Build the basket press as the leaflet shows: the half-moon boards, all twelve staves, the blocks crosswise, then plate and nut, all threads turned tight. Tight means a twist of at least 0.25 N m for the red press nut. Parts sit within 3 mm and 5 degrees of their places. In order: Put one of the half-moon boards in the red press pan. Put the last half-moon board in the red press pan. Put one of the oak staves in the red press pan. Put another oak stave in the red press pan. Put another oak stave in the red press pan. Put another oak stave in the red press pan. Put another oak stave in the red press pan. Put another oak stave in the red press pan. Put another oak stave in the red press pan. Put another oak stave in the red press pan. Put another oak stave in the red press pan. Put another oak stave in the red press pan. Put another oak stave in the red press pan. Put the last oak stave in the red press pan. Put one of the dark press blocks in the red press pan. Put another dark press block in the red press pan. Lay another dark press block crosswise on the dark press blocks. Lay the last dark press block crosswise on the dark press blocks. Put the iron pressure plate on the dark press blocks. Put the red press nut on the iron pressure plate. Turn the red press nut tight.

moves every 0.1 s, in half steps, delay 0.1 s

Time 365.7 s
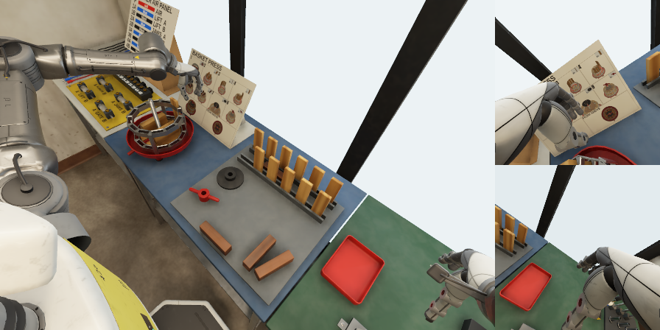C551 R593621276500600500572500570104t509490633i525612635m507613635r489613631e569575171 L452641454500600498433499426035t514476635i526424636m507424636r489456569e362577385

L605498449
L605500451500502498500
L605500451e574516527
L605498451e580514525
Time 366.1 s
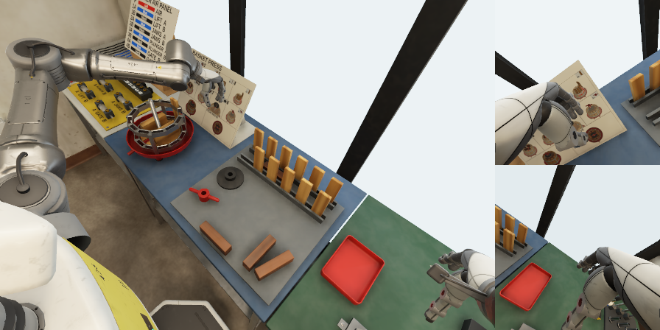C551 R593621276500600500572500570104t509490633i525612635m507613635r489613631e569575171 L475641444500600499432499427035t514475635i526424636m507424636r489457571e375581391

L603504451502502500500e584518523
L599516454e587526521
L595528456e589530516
L593538456e591536512
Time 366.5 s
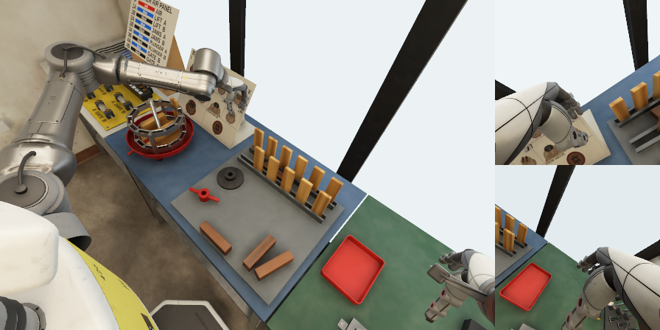C551 R593621276500600500572500570104t509490633i525612635m507613635r489613631e569575171 L497643434500600500431500427035t514475635i526424636m507424636r489457571e391584396

L584542461502502498500e579534507
L566536468
L543522479
L517508489
